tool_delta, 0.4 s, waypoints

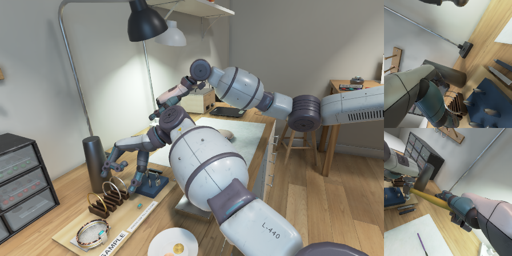R -115 289 779, -13 99 5, -99 -13 -6, 0, tips 83 119 97, 33 54 71, 7 54 66. L -242 358 501, -44 81 -38, 86 26 -43, 57, tips 21 -6 153, 21 -111 155, 9 -54 93. Base. Camera 426, -2 38 93, 100 6 0

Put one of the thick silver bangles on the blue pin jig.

R500500499500501500500t501499501i500502499m500501500 L508504513500500500501t500500500i500500500m500500500 B500500500
